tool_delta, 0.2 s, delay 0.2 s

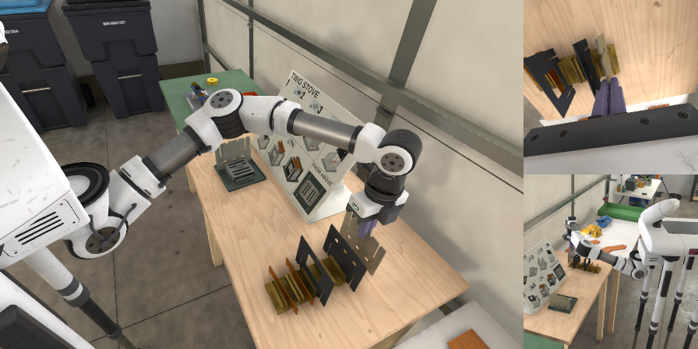R 242 510 384, 1 100 0, 92 -1 39, 2. Base. Camera 653, 1 67 75, 100 -2 0

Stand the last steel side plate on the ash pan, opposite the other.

R547492421500501529501 B500500500
